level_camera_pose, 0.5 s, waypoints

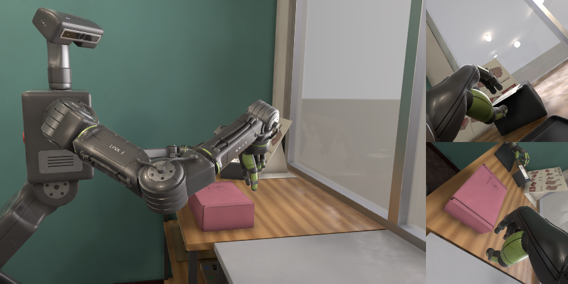R 110 283 957, 14 99 3, -21 0 98, 20, tips 15 22 124, 15 71 125, 6 44 74, -10 40 66, -22 39 59. L 25 361 1634, 85 51 -17, -50 86 10, 31, tips 15 -24 125, 23 -70 125, 6 -70 125, -10 -40 66, -22 -39 60. Base. Camera 444, 0 17 98, 100 -2 0
R527571489514599503479500598020t500500500i500500500m500500500r500500500l500500500 L506590658585551483450586510031t500500500i500500500m500500500r500500500l500500500 B500500500

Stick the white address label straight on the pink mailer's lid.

L506590659585551483450586510020t500493500i500505500m500504501r501500500
